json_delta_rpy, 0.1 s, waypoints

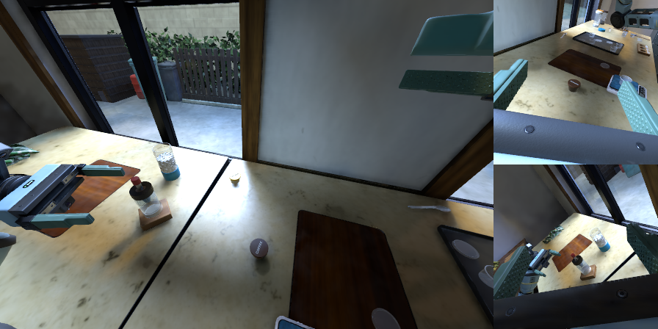R 423 -135 471, 56 83 -7, 76 -54 -36, 110. L 400 314 254, 21 -97 -9, -98 -21 -4, 104. Base. Head 7 39. Camera 222 10 496, 77 9 -63, 12 -99 0

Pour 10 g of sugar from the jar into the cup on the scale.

{"right": {"position": {"x": -0.2, "y": -0.3, "z": 0.0}, "rotation": {"roll": -0.1, "pitch": 0.1, "yaw": 0.0}}, "left": {"position": {"x": 40.8, "y": 22.8, "z": -4.4}, "rotation": {"roll": 2.4, "pitch": 1.6, "yaw": 8.5}}, "base": {"forward": 0.0, "left": -0.2, "turn_left": 0.0}, "head": {"pan": -0.2, "tilt": 0.1}}
